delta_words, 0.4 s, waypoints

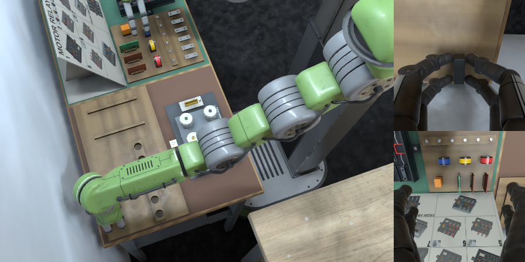R -177 1053 805, 0 100 0, 33 0 -94, 126, tips 18 -74 147, 18 74 147, -18 74 147, -18 -74 147. L -223 1220 238, 0 100 0, 32 0 -95, 16, tips 18 16 147, 18 -16 146, -18 -17 146, -18 17 146. Base. Camera 1261, 1 93 37, 100 -1 0

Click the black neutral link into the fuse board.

R right 0 tipaway 0 L right 0 close 16t500480492i500523490m500524489r500476489 B499500500
